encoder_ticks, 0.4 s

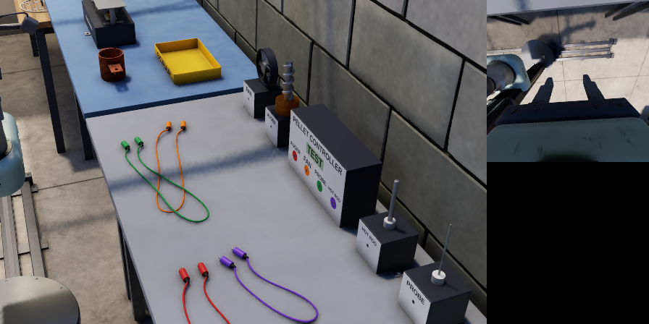R joints 49 3 -30 92 2 86 -80, 128 -409 369, 1 0 -100, 1 -100 0, 59. Torso joints 473. Base. Camera 188 -1514 925, 30 78 -56, 94 -35 1
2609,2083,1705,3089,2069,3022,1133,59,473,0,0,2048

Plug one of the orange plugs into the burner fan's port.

2536,2014,1770,3231,2083,2932,1152,32,473,0,0,2048
